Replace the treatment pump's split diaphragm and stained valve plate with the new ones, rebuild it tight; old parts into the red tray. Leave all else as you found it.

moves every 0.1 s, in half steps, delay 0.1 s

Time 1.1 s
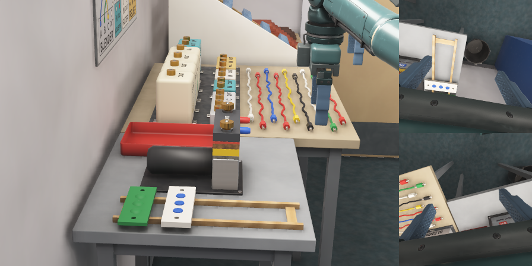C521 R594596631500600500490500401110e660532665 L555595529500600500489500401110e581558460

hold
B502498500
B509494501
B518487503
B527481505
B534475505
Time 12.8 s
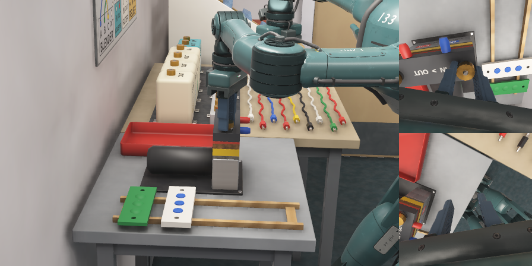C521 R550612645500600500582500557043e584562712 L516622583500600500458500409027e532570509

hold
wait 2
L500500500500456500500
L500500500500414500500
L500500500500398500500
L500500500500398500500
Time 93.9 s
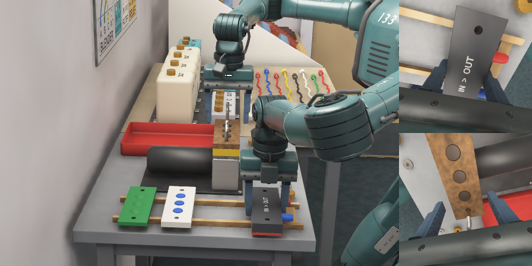C521 R518630608500600500400500505074e546571678 L535655546499600500600501495057e551583474

hold
R500500500
R498500500500500500460
R498500500500500500460
R500500500500500500460
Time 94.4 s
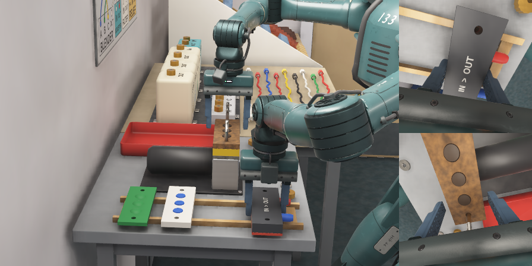C521 R518632609500600500400500505074e546572679 L535655546499600500600501495057e551584474

hold
hold
R500500500500500500460
R500500500500500500460
R500500500500500500490
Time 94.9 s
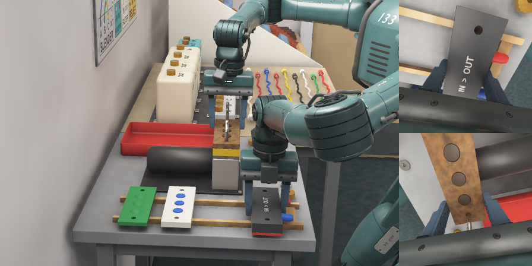C521 R518632608500600500400500505058e546572679 L535655546499600500600501495057e551583474

R500500500500500500490
R500500500500500500490
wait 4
R498484498 L502506500500500498517
R498466498
R500450500e502468502
R502440500
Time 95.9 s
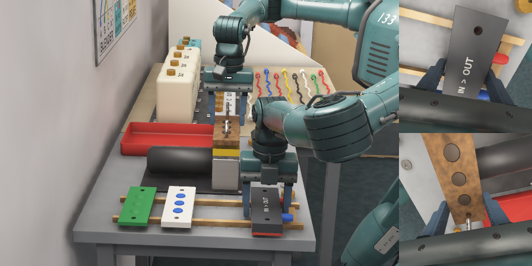C521 R518629608500600500400500505057e546571678 L535656546500600500600500495071e551584474

R500438500
R498440500500502498500
R494446504500516498500
R491454510500532500500 L500496498
R479470521500538500500 L500478500
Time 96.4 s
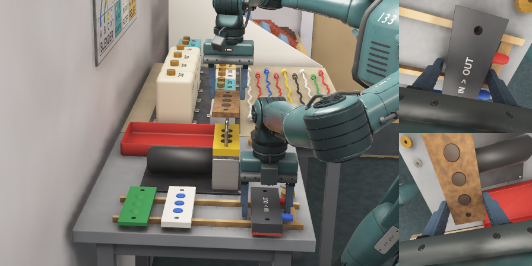C521 R518613609500600500401500510057e546562678 L535656546500600500600500495074e551584474

R470486532500538500500 L498456502
R468504536500538500500 L496428506
R468514534500538502500 L497406512
R468520532500538500500 L491396526e481448515
R468522532500538500500 L486400543
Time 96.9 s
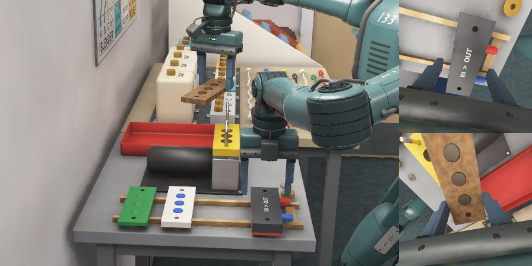C521 R510611617500600500411500545057e548561681 L535641547500600500600500495074e550577474

R470526534500536500500 L479412561
R472528531500536502500 L474424575
R471528529500538502500 L470438586
R471528529500538500500 L467452594
R473530527500538500500 L465466600
